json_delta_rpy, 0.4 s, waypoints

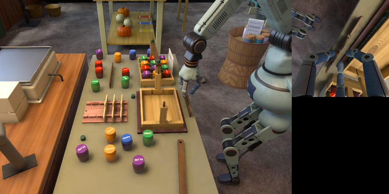R 415 250 64, 0 0 -100, 97 24 0, 32, tips 0 -24 147, 21 12 147, -21 12 147. Base. Camera 456 1129 715, 14 -77 -63, -98 -19 1

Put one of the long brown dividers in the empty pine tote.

{"arm": {"position": {"x": -0.1, "y": -1.2, "z": -36.4}, "index": {"index_x": 0.6, "index_y": 0.2, "index_z": 0.2}, "middle": {"middle_x": -0.6, "middle_y": 0.2, "middle_z": 0.2}}}
